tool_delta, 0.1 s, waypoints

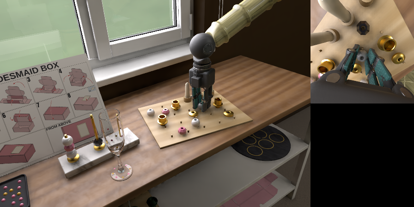R 142 492 802, 1 100 0, 77 -1 -64, 27. Camera 1286, -4 51 86, 100 8 0

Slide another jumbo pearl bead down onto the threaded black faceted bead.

R480491471500500500488
